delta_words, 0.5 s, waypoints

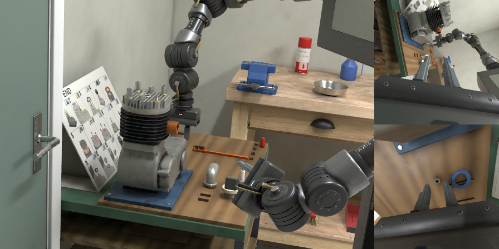R 28 670 1871, 1 100 0, -96 1 27, 28. L 152 511 1263, -35 9 93, 47 -84 26, 30. Base. Camera 1542, 2 31 95, 100 -8 0

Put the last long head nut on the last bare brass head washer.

R left 1 down 43 away 1 cw 15 tipleft 1 L right 0 B500500500
